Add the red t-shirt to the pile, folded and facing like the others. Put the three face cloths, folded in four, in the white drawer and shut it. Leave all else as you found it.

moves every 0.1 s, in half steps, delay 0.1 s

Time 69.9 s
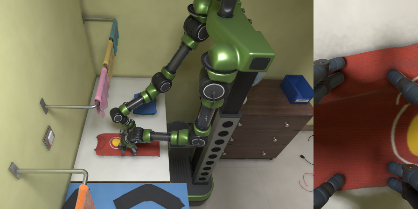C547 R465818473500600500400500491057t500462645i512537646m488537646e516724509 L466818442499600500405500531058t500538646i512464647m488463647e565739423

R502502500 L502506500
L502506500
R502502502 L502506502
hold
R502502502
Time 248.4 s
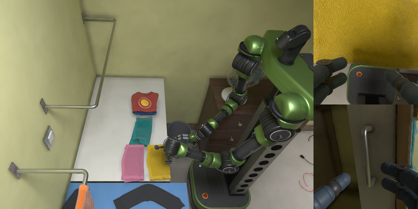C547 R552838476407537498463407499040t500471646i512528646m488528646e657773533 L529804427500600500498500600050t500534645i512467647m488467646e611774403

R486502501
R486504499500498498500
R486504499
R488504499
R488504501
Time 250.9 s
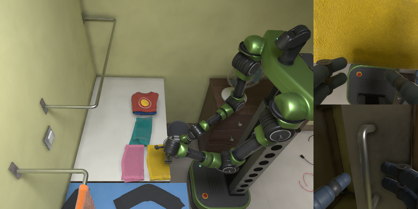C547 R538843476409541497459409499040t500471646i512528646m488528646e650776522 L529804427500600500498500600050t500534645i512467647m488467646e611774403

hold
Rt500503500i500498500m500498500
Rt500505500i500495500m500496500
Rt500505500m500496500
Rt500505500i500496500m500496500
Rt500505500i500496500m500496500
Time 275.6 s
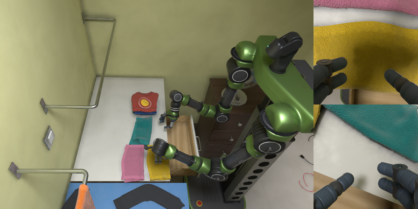C547 R524802489457590499452478585032t500475645i512524646m488524646e622778497 L513804426500600500497500600050t500534645i512467647m488467646e595773392

hold
hold
hold
hold
hold
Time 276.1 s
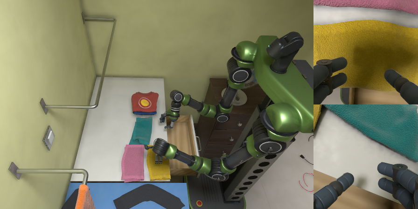C547 R525802489456590499452478585032t500475645i512524646m488524646e622778497 L514804426500600500497500600050t500534645i512467647m488467646e596774392

L506508502t500505500i500495500m500494500
L510518503
L510528505m500496500
L511530507500502500500
L508522505
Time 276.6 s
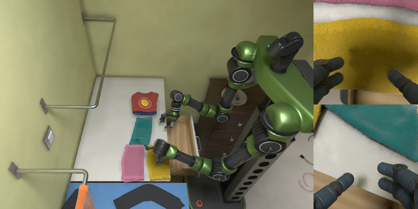C547 R525802489456590499452478585032t500475645i512524646m488524646e622778497 L515808427500600500497500600059t500538645i512462647m488463646e597774392

hold
hold
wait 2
L502502500500498500500
L502506500
L502510500500496500500
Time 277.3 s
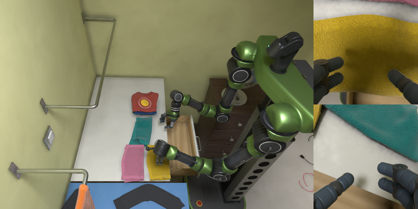C547 R525802489456590499452478585032t500475645i512524646m488524646e622778497 L516809427500600500498500600059t500539645i512462647m488463646e598774392

L502514500
L504518500502496500500
L504520500502494500500
L504522500
L504524498500494500500
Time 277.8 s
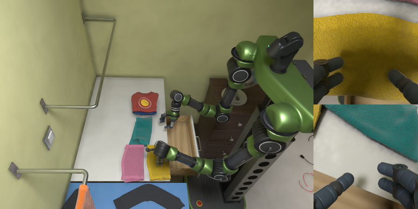C547 R525802489456590499452478585032t500475645i512524646m488524646e622778497 L516813428500600500494500600059t500539645i512462647m488463646e600775392

L504522498500494500500
L502520500500494502500
L502514500
L502510500
L502506500500498500500
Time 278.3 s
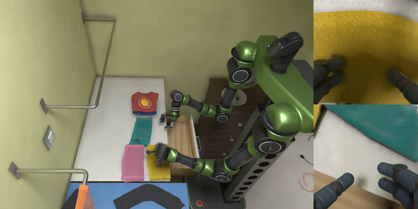C547 R525802489456590499452478585032t500475645i512524646m488524646e622778497 L516817427500600500491500600059t500539645i512462647m488463646e601775391

hold
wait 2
Lt500501500m500499500
L502502500
L502504500m500499501
hold
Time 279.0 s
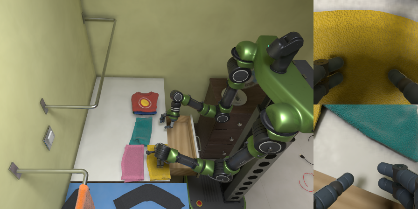C547 R525802489456590499452478585032t500475645i512524646m488524646e622778497 L516818428500600500490500600060t500539645i512462647m488462646e601775391

hold
hold
L502504500m500499500
Lt500501501
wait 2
Lt500495500i500505500m500505500
hold
Lt500495500i500505500
Lt500495500i500505500m500505500
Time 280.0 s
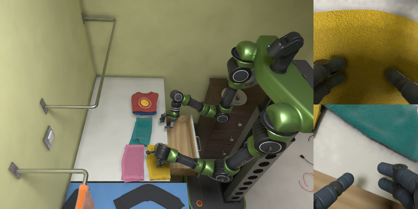C547 R525802489456590499452478585032t500475645i512524646m488524646e622778497 L516818428500600500490500600055t500536646i512464647m488464647e601775391

Lt500494500i500505500m500505500
Lt500494500i500505500m500505500
Lt500494500i500505500m500505500
Lt500494500i500505500m500505500
Lt500494500i500505500m500505500
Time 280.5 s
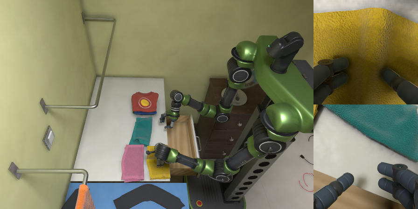C547 R525802489456590499452478585032t500475645i512524646m488524646e622778497 L516818428500600500490500600043t500529646i512469647m488469647e601775391

Lt500493500i500505500m500506500
Lt500493500i500505500
Lt500493499i500505500m500506500
Lt500493499i500505500m500506500
Lt500494500i500505500m500506500
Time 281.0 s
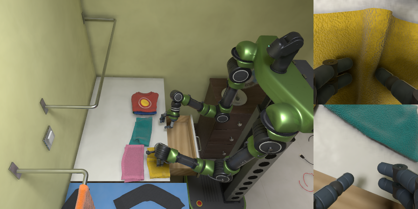C547 R525802489456590499452478585032t500475645i512524646m488524646e622778497 L516818428500600500490500600028t500521646i512475647m488475647e601775391

Lt500494500i500505500m500506500
Lt500494500i500506500m500506500
L502506500t500493500i500506500m500506500
Lt500493499i500506499m500506499
L502504498t500493499i500506499m500507499
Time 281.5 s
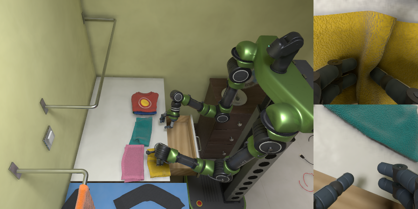C547 R525802489456590499452478585032t500475645i512524646m488524646e622778497 L516818428500600500490500600015t500513646i512480647m488481647e601775391

Lt500498499i500506499
Lm500506500
Li500505500m500506499
Li500505500m500507499
Li500506500m500502499
Li500506499
Li500507499
Lt500492497i500507498m500507498
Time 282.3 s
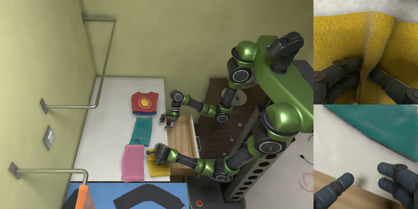C547 R525802489456590499452478585032t500475645i512524646m488524646e622778497 L516818427500600500490500600011t500513646i512486647m488485647e601775391

Lt500480490i500516493m500516494
Lt500470482i500524488m500525489
Lt500469480i500526487m500526487
Li500525487
hold
hold
L504504500
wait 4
L502506500
hold
L502504500
hold
hold
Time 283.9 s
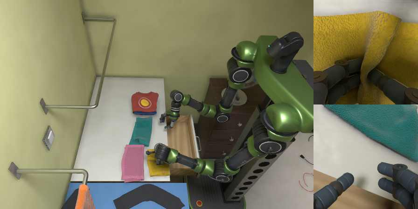C547 R525802489456590499452478585032t500475645i512524646m488524646e622778497 L516818427500600500490500600004t500509644i512488646m488489646e601775391

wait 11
L502498500
L504494500
L504486500500502502500
L504478500500502504500
L504468500
L502462500500502504500
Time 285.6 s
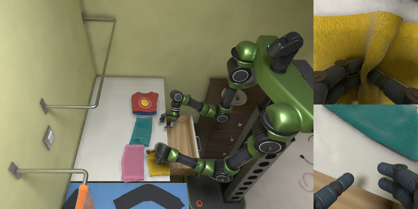C547 R525802489456590499452478585032t500475645i512524646m488524646e622778497 L516815427499600500491500600003t500509644i512488646m488489646e602775391

L502458500500502504500
L502456500500502506500
L504456500500502506500
L504456500498504506500
L504456500498504506500
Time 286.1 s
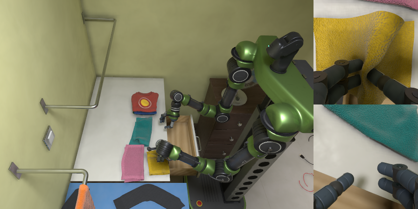C547 R525802489456590499452478585032t500475645i512524646m488524646e622778497 L517807427495600500492499600003t500509644i512488646m488489646e602775391

L504456500498504506500
L504458500501502508500
L504458500501504508500
L506458500501504508500
L506456502499504508500
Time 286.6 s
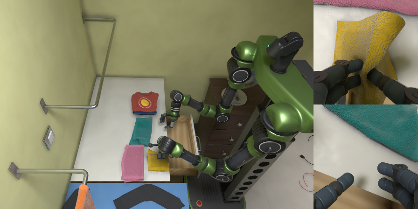C547 R525802489456590499452478585032t500475645i512524646m488524646e622778497 L517798428490599500495499600003t500509644i512488646m488489646e602775392

L506456502499504508500
L506458500499504508500
L506460500
L506464500500502506500
L506472500
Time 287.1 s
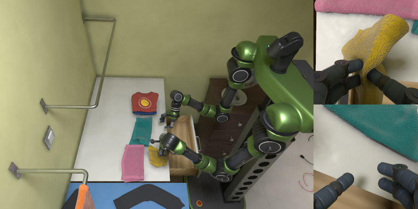C547 R525802489456590499452478585032t500475645i512524646m488524646e622778497 L518790428485599500497500600003t500509644i512488646m488489646e601775392

L504478500500502504500
hold
hold
hold
L502498500
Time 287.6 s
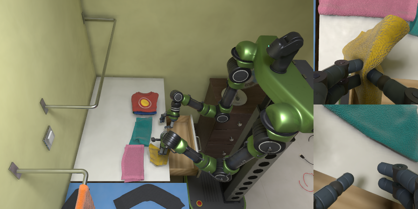C547 R525802489456590499452478585032t500475645i512524646m488524646e622778497 L518788428483599500498500600003t500509644i512488646m488489646e601775392

hold
hold
hold
hold
hold
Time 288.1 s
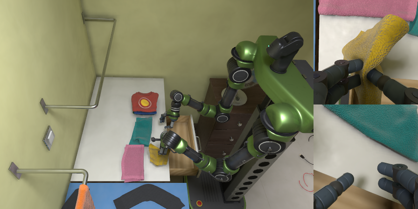C547 R525802489456590499452478585032t500475645i512524646m488524646e622778497 L518788428483599500498500600003t500509644i512488646m488489646e601775392

hold
hold
hold
hold
hold
hold
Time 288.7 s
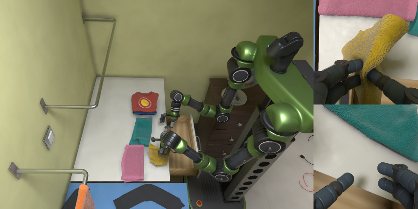C547 R525802489456590499452478585032t500475645i512524646m488524646e622778497 L518788428483599500498500600003t500509644i512488646m488489646e601775392

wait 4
R502498502500502500500 L512498501500500502500
R500498504498504500500 L522498502
R501496510496506500500 L538498503
R499494514496508502500 L550500505
R499494518494510502500 L562500504500500502500
R497492520494512502500 L569500505
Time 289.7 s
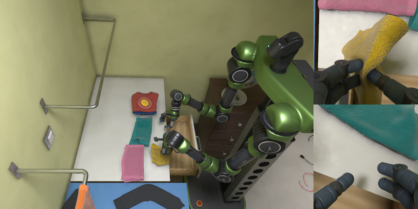C547 R525802490456590499455479587032t500475645i512524646m488524646e622778497 L523788428482598500498500600003t500509644i512488646m488489646e605776391

R496492524494514502500 L573502505
R496492526494514502500 L573502505500500502500
R494492526492514501500 L569504505
R494492526492514501500 L567504505
R492492529492514503500 L561504506500502502500
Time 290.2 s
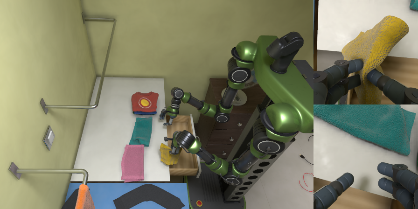C547 R524800495455589499464483592032t500475645i512524646m488524646e621778497 L538788430481598500497500600003t500509644i512488646m488489646e620778388

R492492529494514502500 L556504504
R492492531494514502500 L552504504500500502500
R494492530494514502500 L548504505500500502500
R492492531492514503500 L542506503
R492492531492514501500 L534506504
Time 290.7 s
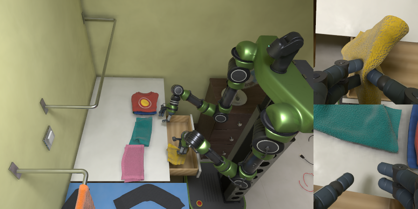C547 R522799501454589499473487595032t500475645i512524646m488524646e620778497 L548789431480598500498500600003t500509644i512488646m488489646e630778384

R490492533494514500500 L530510502
R490492533494512500500 L524514502500500498500
R488490535496510500500 L522522502500500494500
R487490537496510500500 L520532503499500492500
R485490539496508500500 L518544503501500492500
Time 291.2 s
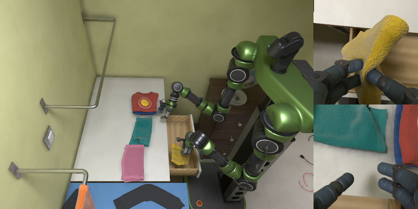C547 R520798507453588499481491598032t500475645i512524646m488524646e618778498 L553792431480598499498500600003t500509644i512488646m488489646e633777382

R485490541496508500500 L516552503501500492500
R483490543496508500500 L514558501502500494500
R483490543496510500500 L514564501499500492500
R483492541494510500500 L514568501499500492500
R485490541494510500500 L512570501499500492500
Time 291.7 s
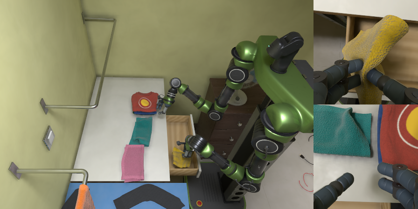C547 R516796517453588499488495599032t500475645i512524646m488524646e611777501 L557804432487599500497500600003t500509644i512488646m488489646e638777379

R487492539496510500500 L510570501502502494500
R487492539496508500500 L508566501502500494500
R490492535496508500500 L506562506500500494500
R492494535 L505558508498500494500
R492494535498506500500 L505556514496500494500
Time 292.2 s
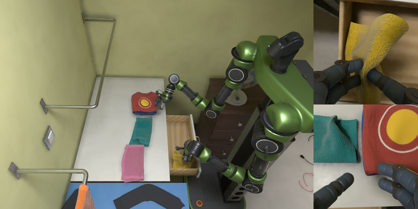C547 R513794525453588498494499600032t500475645i512524646m488524646e607777504 L558817433492600499497500600003t500509644i512488646m488489646e640776379

R494494532498506500500 L503554520494500494500
R494494528 L504552526494500494500
R496494524498504500500 L502546530492500497500
R497496520 L500540534490500497500
R499496518 L501534540488500499500
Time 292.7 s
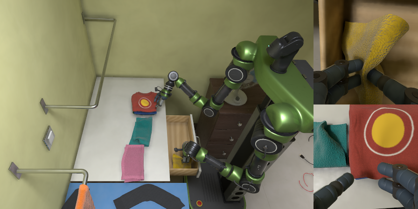C547 R511794531453588499497500600032t500475645i512524646m488524646e604776507 L558828437496600494497505600003t500509644i512488646m488489646e635777379

R499496514 L501528546486500499500t500472482
R499496512 L500524552486500501500
R499496510 L500522556486500499500
R501496510 L500522558486500499500
L500520558486500499500
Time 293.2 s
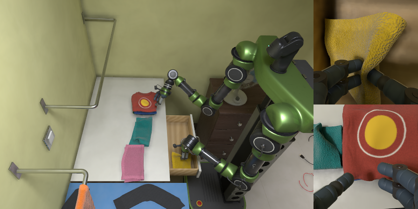C547 R510793534453588498497500600032t500475645i512524646m488524646e603776508 L558834446496599485497515599003t500509644i512488646m488489646e628778383

R502498504 L502518556486500501500
R502498502 L502516554488500501500
L502516554490500501500
R502498500 L500516556490500501500
R502498500 L500516556490500499500
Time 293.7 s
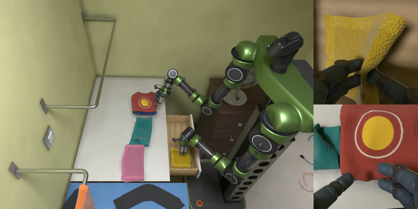C547 R510793535453588498497500600032t500475645i512524646m488524646e603776509 L558838457497597476497524597003t500508643i512488646m488489646e620778391

L500514556490500499500
R502498500 L500514556492500501500
L500514556492500501500
L500514554490500501500
L500514554490500501500
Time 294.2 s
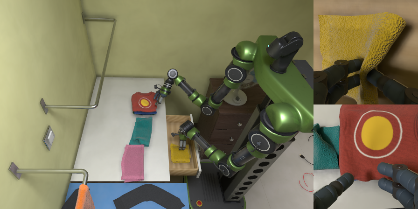C547 R510793535453588499497500600032t500475645i512524646m488524646e603776509 L558841470497595468497532595003t500508643i512488646m488489646e611776403

L502514554492500501500
L502514554492500501500
L502514554492500499500
L500514552
L501512546494500500500
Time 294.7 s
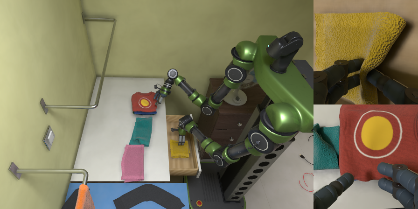C547 R510793535453588499497500600032t500475645i512524646m488524646e603776509 L557844480497593462497538593003t500508643i512488646m488489646e606773413

L500510536496502500500
L502508526
L501506514498500500500
hold
hold
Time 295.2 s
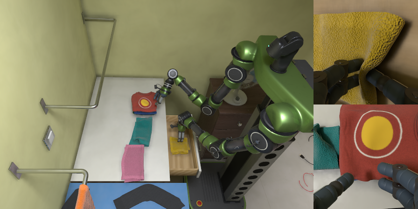C547 R510793535453588499497500600032t500475645i512524646m488524646e603776509 L557846487497591459498541591003t500508643i512488646m488488646e603769421

hold
hold
L502500500t500477486i500522489m500521490
L502498500t500493495i500507495m500507495
L502496500t500513502i500491500m500490500
L502496500t500521502i500485500m500484500
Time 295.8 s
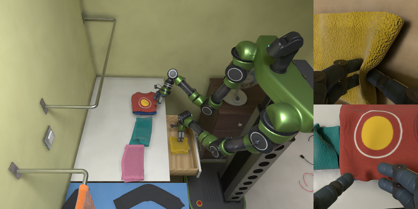C547 R510793535453588498497500600032t500475645i512524646m488524646e603776509 L557846488497591459497541591006t500509643i512486646m488487646e602768422

L502494500t500521502i500484501m500484501
R502498498 L502492502t500513501
L501482508502500500500t500504500i500496500m500497500
L501472516504500500500i500501500
L500458522506500500500t500499500i500501500m500501500
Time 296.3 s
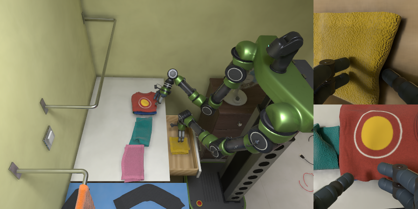C547 R510793535453588499497500600032t500475645i512524646m488524646e603776509 L557843489497591460498540591042t500530645i512471647m488471646e602768422

L500450522508500499500i500501500
L501444518510500499500t500499500
L501442512512500499500
L502444502514500501500
L499444492516502503500
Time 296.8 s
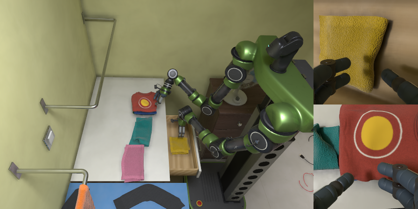C547 R510793535453588498497500600032t500475645i512524646m488524646e603776509 L557833493497594466498534594041t500530645i512472647m488472646e603769421

L498446478516502503500
L498446470516502503500
L495448462516500503500
L493450456516500503500
L493452452516500503500
